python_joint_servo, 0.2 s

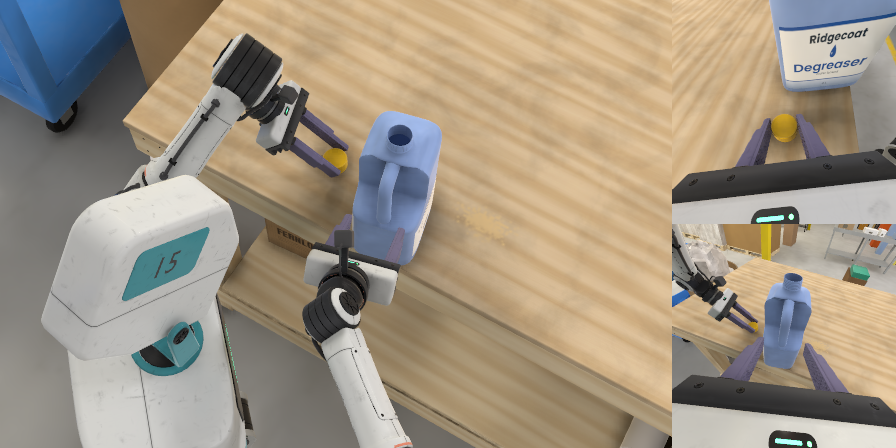R joints 115 23 -85 118 -103 51 52, 403 138 239, 42 70 -57, 86 -51 0, 74. L joints 137 14 127 122 91 69 -154, 408 411 23, 61 -35 -71, -50 -87 0, 46. Torso joints 385. Camera 205 -504 1552, 10 45 -89, 97 -24 -1
right.servo_j([2.008, 0.397, -1.479, 2.068, -1.796, 0.893, 0.915])
right.gripper.move(0.074)
left.servo_j([2.386, 0.239, 2.218, 2.131, 1.586, 1.210, -2.683])
left.gripper.move(0.046)
torso.move(0.385)

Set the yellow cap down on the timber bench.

right.servo_j([2.008, 0.396, -1.479, 2.067, -1.796, 0.893, 0.914])
left.servo_j([2.379, 0.243, 2.223, 2.130, 1.592, 1.207, -2.689])
left.gripper.move(0.035)
